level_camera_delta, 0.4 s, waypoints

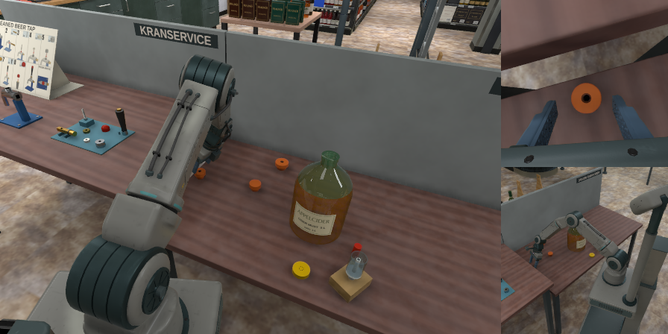R -163 675 900, -34 91 22, 57 1 82, 66. Camera 741, 2 60 80, 100 -3 0

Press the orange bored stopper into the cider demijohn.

R492533509
